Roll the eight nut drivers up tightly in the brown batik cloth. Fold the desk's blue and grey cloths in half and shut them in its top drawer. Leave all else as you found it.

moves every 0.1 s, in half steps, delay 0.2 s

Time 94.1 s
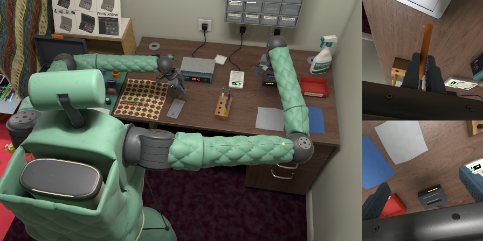C553 R594809544500600500408500539110e595772418 L483844557539592493518499598011e335781555

L427502510505500524500
L426504509505500524500
L427504507505500524500
L426504509505500526500
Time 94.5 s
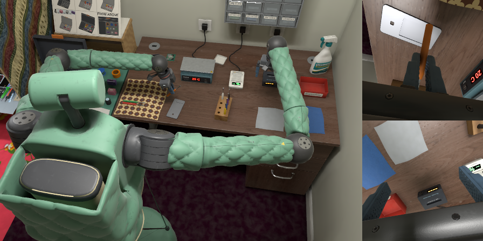C553 R594809544500600500408500539110e595772418 L467845560522598496518500598011e329774557

L427502510503500525500e494472505
L427504507505500524500e492474504
L428504508505500524500e493480502
L427504510505500524500e493480502
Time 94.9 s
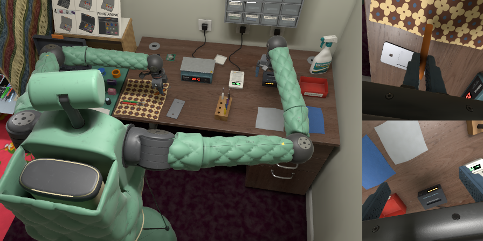C553 R594809544500600500408500539110e595772418 L451847562503600499518500598011e324768557

L426504509505500524500
L426502509505500524500
L428504508503500525500
L434506508505500524500
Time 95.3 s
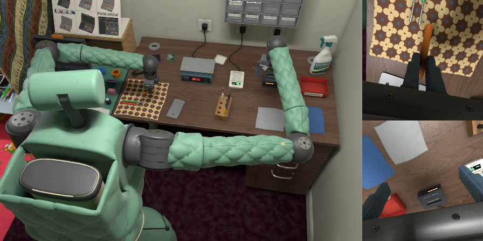C553 R594809544500600500408500539110e595772418 L435849564485599503518500598011e319763557

L440508507506500522500
L451512505502500517500e506494502
L461518505502500511500
L469520504502500507500
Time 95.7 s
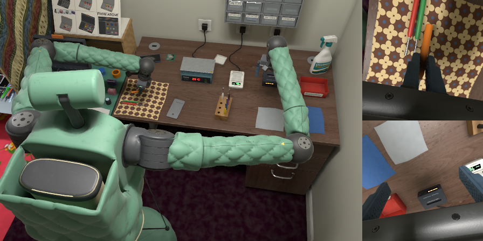C553 R594809544500600500408500539110e595772418 L422851566469595506519499598011e317760557

L473522502501500506500
L476522502501500506500
L476524502502500507500
L479522501502500507500
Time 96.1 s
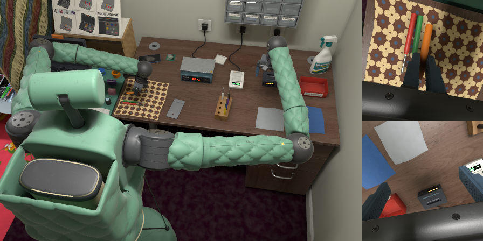C553 R594809544500600500408500539110e595772418 L415856567463593507519500598011e316762557

L483520502502500507500
L486516502
L490514500
L494514498
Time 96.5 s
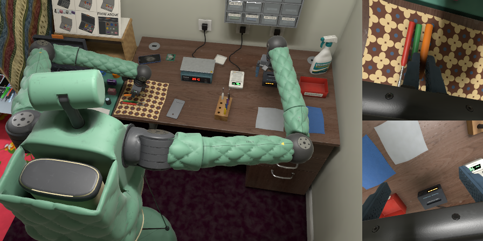C553 R594809544500600500408500539110e595772418 L411861568459591508519499598011e316764556

L498512499
L498510499
L498508499
L498506499
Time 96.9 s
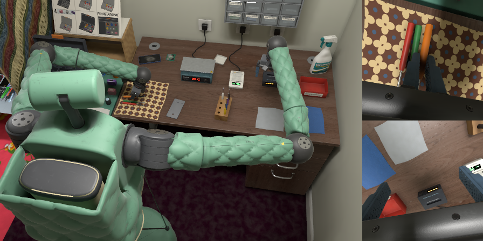C553 R594809544500600500408500539110e595772418 L411865568459591508519499598011e316766556

L498506499
L498504499
L498504499
hold
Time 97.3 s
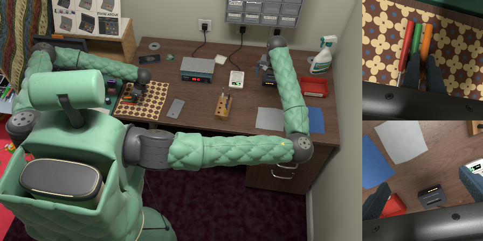C553 R594809544500600500408500539110e595772418 L411867568459591508519499598011e317767556

hold
hold
L498496499500500500512
hold
hold
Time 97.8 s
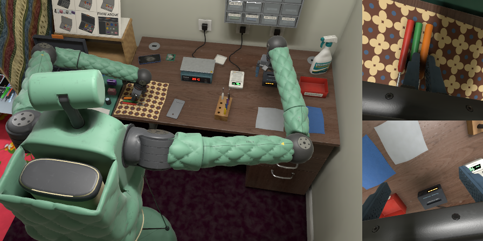C553 R594809544500600500408500539110e595772418 L411867568459591508519499598011e317767556

hold
hold
hold
hold
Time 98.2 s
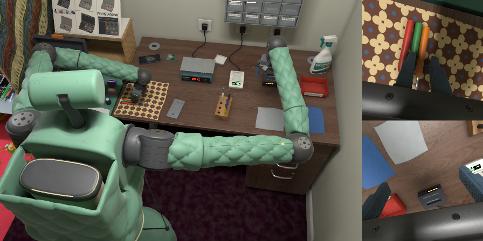C553 R594809544500600500408500539110e595772418 L411867568459591508519499598023e317767556

hold
L497494498
L497490498
L498486499e512490504
L498484499e512490504
L501478498
L502474497
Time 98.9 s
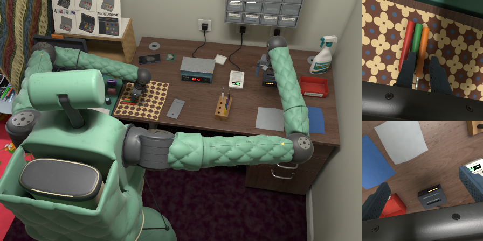C553 R594809544500600500408500539110e595772418 L411865568459591509519499598023e317765556

L502466497
L502466497
L501474498
hold
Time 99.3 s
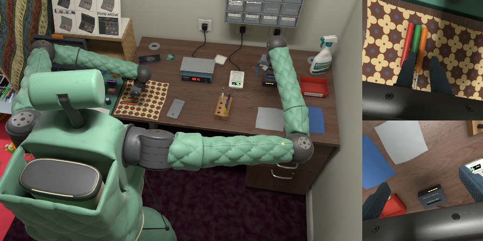C553 R594809544500600500408500539110e595772418 L411860568459591508519499598023e316762557

L498496499
hold
hold
L516480495498500493500
L533464493497500488500
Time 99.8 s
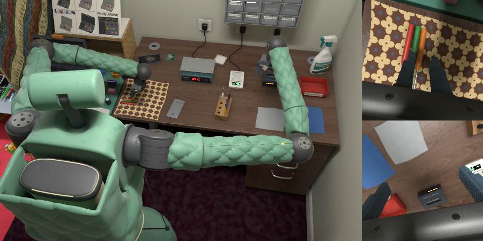C553 R594809544500600500408500539110e595772418 L412857568459591508519499598023e316761557

L537460491498500486500
L540462490496500485500
L543464493496500485500
L546470492498500483500e522500504
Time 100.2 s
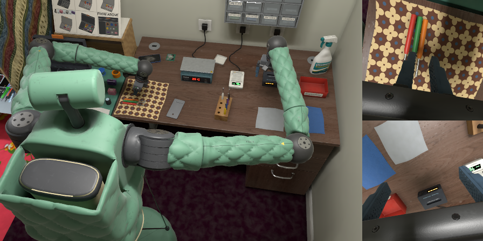C553 R594809544500600500408500539110e595772418 L419851566467594507519500598023e317760557

L553478493496500479500e520508503
L559484495495500476500e514518501
L565492494495500474500e520526500
L568496494496500472500
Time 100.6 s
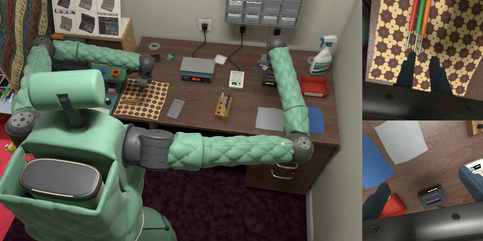C553 R594809544500600500408500539110e595772418 L432845565482598503519500598023e319761557

L566496495496500472500
L568496496495500474500
L568496496495500474500
L568498496495500474500
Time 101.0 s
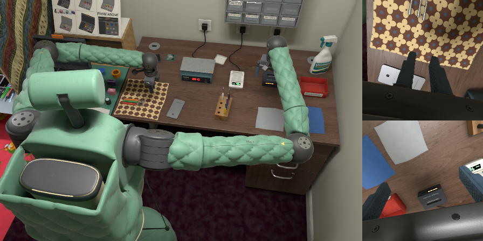C553 R594809544500600500408500539110e595772418 L446845565500600500519500598023e322767557

L568498494495500474500e530534497
L568496494496500472500
L568494496496500472500
L566496495495500474500
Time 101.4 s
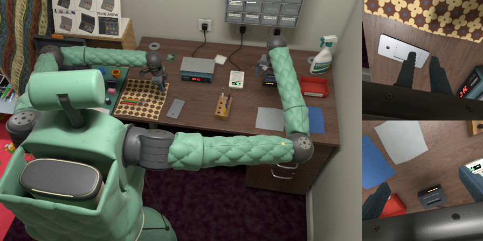C553 R594809544500600500408500539110e595772418 L461845564519598496519500598023e326774556

L569496495495500474500
L568496496496500472500e533538493
L568496496496500472500e534540491
L566496495495500474500
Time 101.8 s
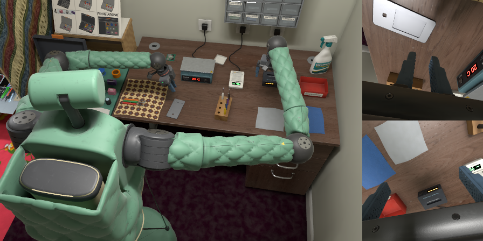C553 R594809544500600500408500539110e595772418 L477844563539592492519500598023e331782555

L569498495495500474500
L565496497495498474500
L568494496496498472500
L566496495496500472500e543548483
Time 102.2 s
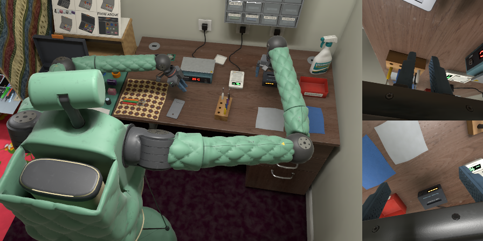C553 R594809544500600500408500539110e595772418 L493844563556582489519501598023e337792552

L569496495496500472500e547546481
L569496495495500474500
L564498496495500474500
L556500495497498475500
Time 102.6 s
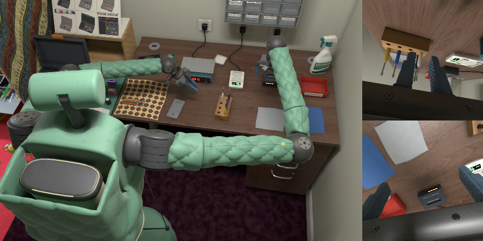C553 R594809544500600500408500539110e595772418 L508844562571569486519500598023e345801548

L550504493498498483500
L542510491
L536514492
L530518493
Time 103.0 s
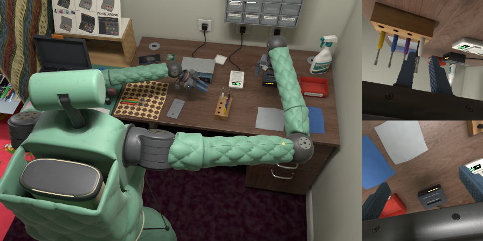C553 R594809544500600500408500539110e595772418 L521845561580557484519501598023e354809543

L532518491e547506491
L530518493
L529514492
L524514491
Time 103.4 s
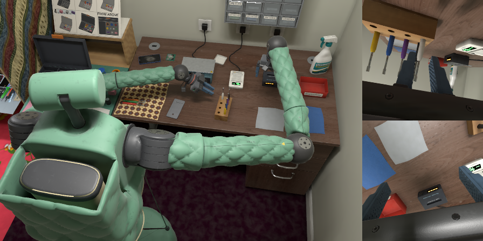C553 R594809544500600500408500539110e595772418 L529850560581557485518500598023e361810542

L523510493
L519508495
L516504495
L514502495
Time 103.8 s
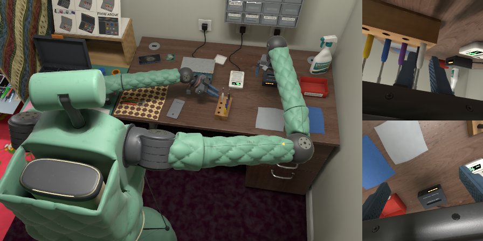C553 R594809544500600500408500539110e595772418 L535854559581557485518501598023e367812540

L514502495
L514504495
L514504495
L514502495
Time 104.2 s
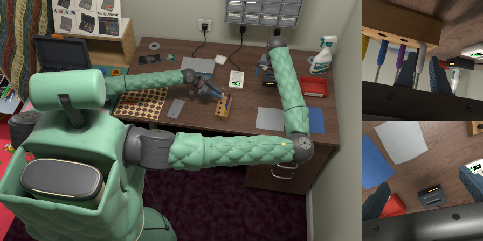C553 R594809544500600500408500539110e595772418 L539855558581557485518500598023e371813539

L508500496
L500498497
hold
hold
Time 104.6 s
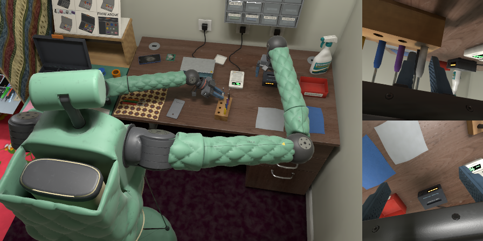C553 R594809544500600500408500539110e595772418 L541856558581557485518500598023e373813538

L497496498500500500477
hold
L498496499
hold
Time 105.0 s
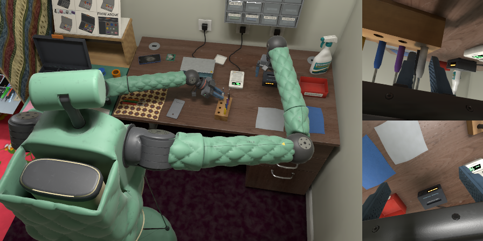C553 R594809544500600500408500539110e595772418 L541856557580557485518501598011e373813538

hold
hold
L497484498
L497472498
L498468499e514484505
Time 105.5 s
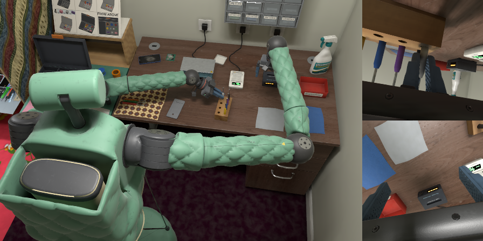C553 R594809544500600500408500539110e595772418 L541856557580557485518501598011e373813538

L498468499
L498466499
L497470498
L494470498
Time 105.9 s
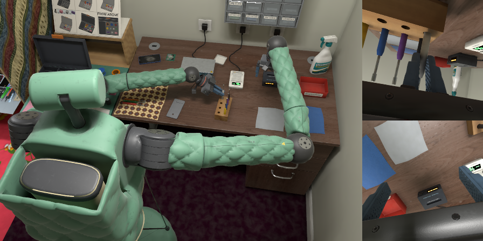C553 R594809544500600500408500539110e595772418 L541849558580557485518501598011e372809540

L490470500
L482468501
L474470501
L465474503
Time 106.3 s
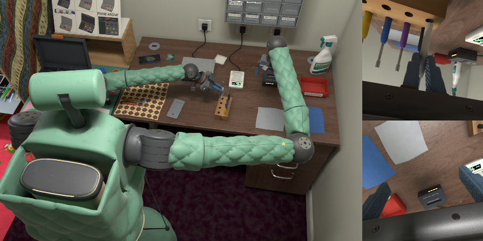C553 R594809544500600500408500539110e595772418 L539843558580557485518501598011e370807542

L456478505e474492511
L448486503503502510500e474480515
L438494506505502519500e475468519
L432498506505500524500e474462521
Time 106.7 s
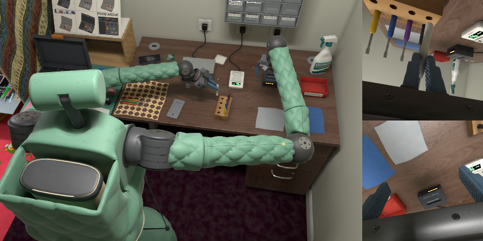C553 R594809544500600500408500539110e595772418 L530840559579560485519500598011e361803546

L428502506503500525500e473464519
L426504504505500524500e471466518
L426504504505500524500e472464517
L424506505503500525500
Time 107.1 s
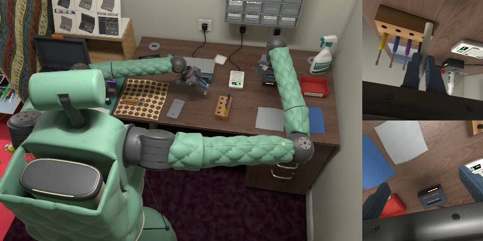C553 R594809544500600500408500539110e595772418 L515841561567573488518500598011e352795551

L424504505503502525500
L426504504505502524500
L427502507505500524500
L425504506505500524500e482466511
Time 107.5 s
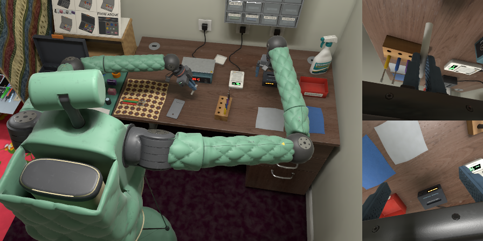C553 R594809544500600500408500539110e595772418 L497842562551586491519500598011e344787554

L424506505505500524500e484464511
L426504504505500524500
L425504506503500525500
L426504504503500525500
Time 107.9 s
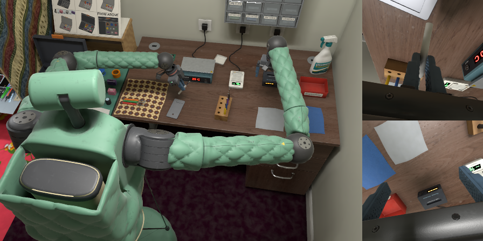C553 R594809544500600500408500539110e595772418 L482844564537593494518500598011e336779556

L425504506505500524500
L425502506505500524500e484472505
L424504505505500524500e491470506
L425504506505500524500
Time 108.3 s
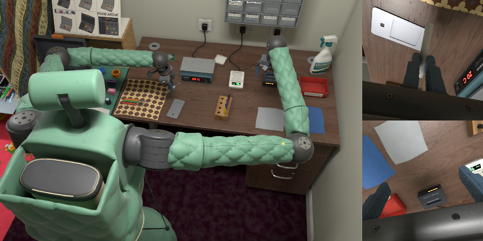C553 R594809544500600500408500539110e595772418 L464846565517598497518500598011e330772557

L424506505503500525500
L425504506503500525500
L425504506505500524500
L425504506505500524500e495476504
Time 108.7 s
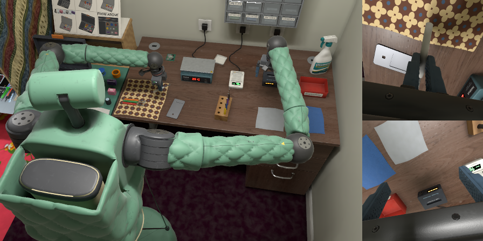C553 R594809544500600500408500539110e595772418 L450847567501600500518500598011e325767558

L426502504505500524500
L425502506506500525500
L425504506505500526500
L431506505503500525500
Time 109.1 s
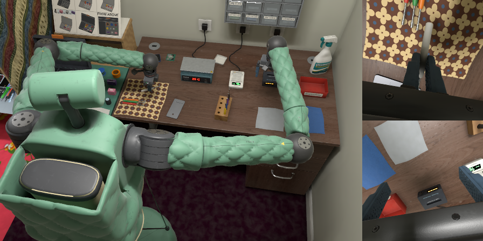C553 R594809544500600500408500539110e595772418 L432849569481598504518499598011e321761558

L439508504503500522500
L448514503502500517500
L459516504503500510500e500500500
L468520503502500507500
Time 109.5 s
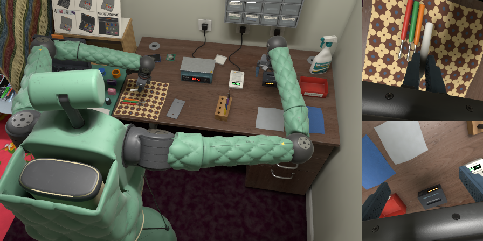C553 R594809544500600500408500539110e595772418 L419852570467594506518500598011e318759557

L475520503502500507500
L476524502502500507500
L478522503501500506500
L479522501501500506500
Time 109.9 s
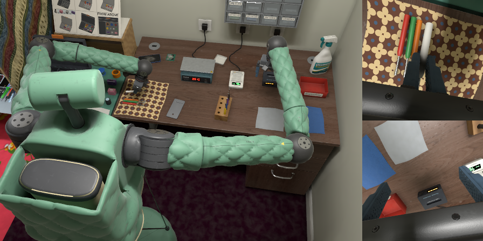C553 R594809544500600500408500539110e595772418 L415856571462592507519500598011e317760557

L482522501502500507500
L486518499
L490514500
L494512501
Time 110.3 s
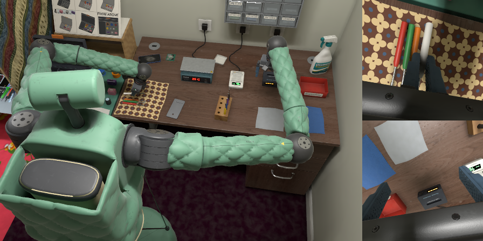C553 R594809544500600500408500539110e595772418 L411862571458591508519500598011e317762557

L497512500
L498510499
L500508497
L500508497
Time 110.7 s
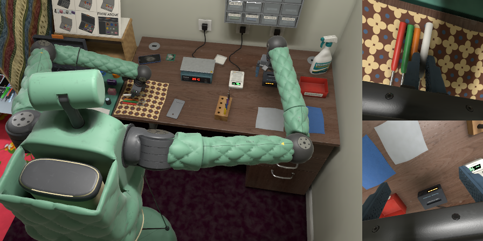C553 R594809544500600500408500539110e595772418 L411865572458591508519499598011e317764557

L498506499
L498504499
L498504499
hold
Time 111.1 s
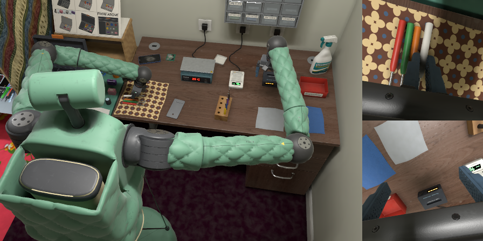C553 R594809544500600500408500539110e595772418 L411867572459591508519499598011e318765557

hold
hold
L497498498500500500512
hold
hold
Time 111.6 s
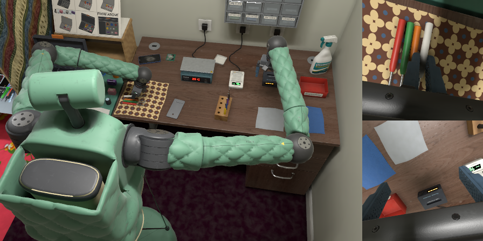C553 R594809544500600500408500539110e595772418 L411867572459591508519499598011e318765556

hold
hold
hold
hold
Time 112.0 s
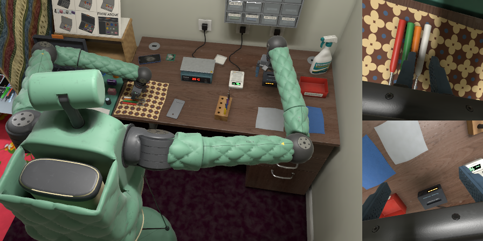C553 R594809544500600500408500539110e595772418 L411867571458591508519500598023e318766556

hold
L498494499
L498488499
L498484499
L498484499
L500480497e512490504
L502472497
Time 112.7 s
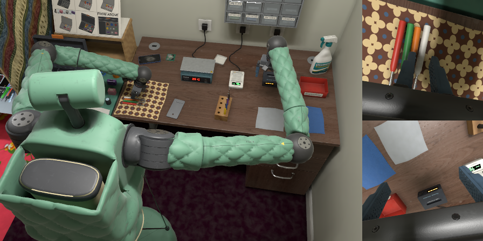C553 R594809544500600500408500539110e595772418 L411865572458591508519500598023e317764557

L504466498
L503466500
L501474498
L500488497
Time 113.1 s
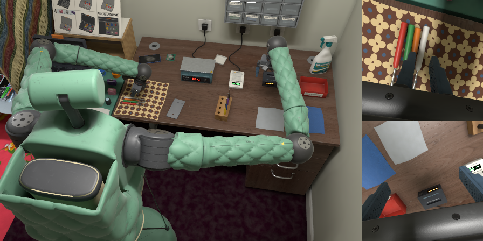C553 R594809544500600500408500539110e595772418 L412859571459591508519499598023e317760557

hold
hold
R490506493508488503460 L487478498499500494500
R483516489514476508460 L477458497497500490500
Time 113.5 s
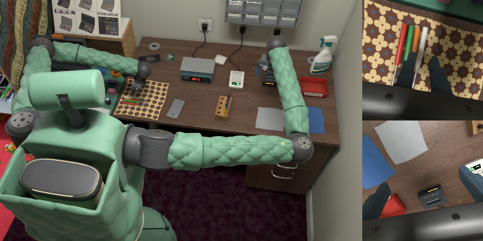C553 R594809544500600500408500539110e595772418 L412857571458591508519500598023e317760557

R479516484517472508460 L470450497498500489500
R481516485517472508460 L470454497498500489500
R480520487518472509460 L471454498497500488500e460478490
R481520488517472511473 L473456499496500489500e458480489
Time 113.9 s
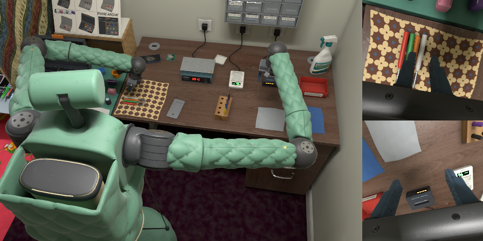C553 R590813542493599511402491520049e596769409 L406848571466594507519499598023e305755555

R482520487516472509500 L471458498497500490500e460486487
R482520487517472508500 L467464497497500490500
R480518487518472509500 L459470494498500489500
R481516485517472511500 L453480492498500489500
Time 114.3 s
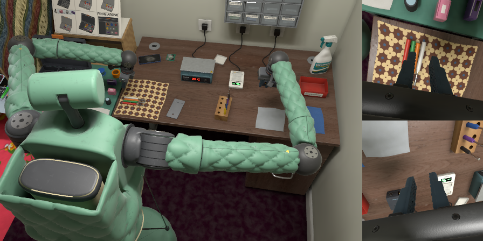C553 R586819539481596522402482494022e597764401 L399839571475597505519500598023e294751551

R479516484517472511500 L447486490497500490500
R479518484518472509500 L446490489497500490500
R481518485517472508500 L447492490497500490500
R481516485516472509500 L447492490497500490500e446496469
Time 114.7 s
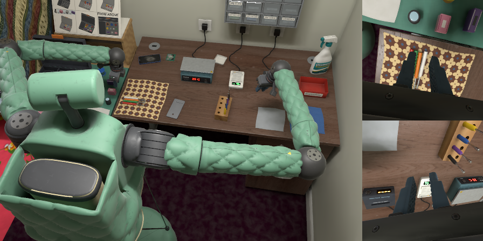C553 R583823536470591528406478473022e598760394 L389836569481598503519500598023e279750544

R479518484516472509500 L444492490499500492500
R481518483517472508500 L446490489499500492500
R482516484518472509500 L446490489497500490500
R479516484518470509500 L443490489497500490500
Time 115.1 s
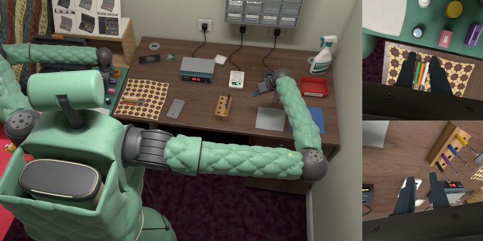C553 R579828533458585531416477451022e598757391 L378835567488599502519500598023e265749535

R479516484516472509500 L446492489499500492500
R481518483516472509500 L447492490500498490500
R481520483517472508500 L447492490498500489500e451494455
R479518484517472508500 L449492491497500490500
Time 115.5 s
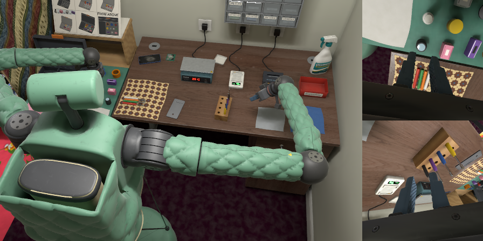C553 R575832530445578531431479431022e598758390 L366833565496600501519500598023e252749524

R476518485516472509500 L468492493
R477516487516472509500 L488496496
R476520492516474509500e492548517
R474522495514478508500
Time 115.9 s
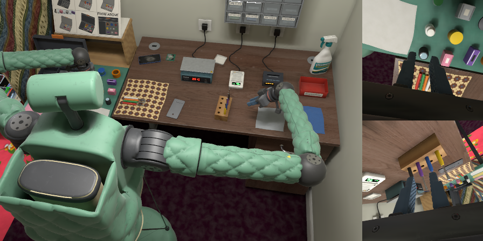C553 R570837527434570528449485416022e597764390 L359832564500600500519500598023e245748518

R472520497514480505500
R467522497514478505500
R467520500511478506500
R467522500511480506500
